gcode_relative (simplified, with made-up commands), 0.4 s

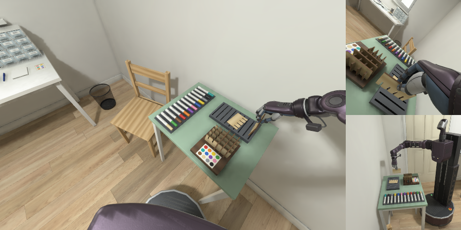R 507 -246 152, 0 8 -100, 50 87 7, 0, tips 12 34 105, 20 45 106, 6 46 105, -9 35 47, -18 35 43. Base. Camera 122 18 568, 59 18 -79, 28 -96 0

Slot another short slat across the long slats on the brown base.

G91 G1 X-39.2 Y86.8 Z7.8 A0.1 B-0.2 C-0.9 S0.0
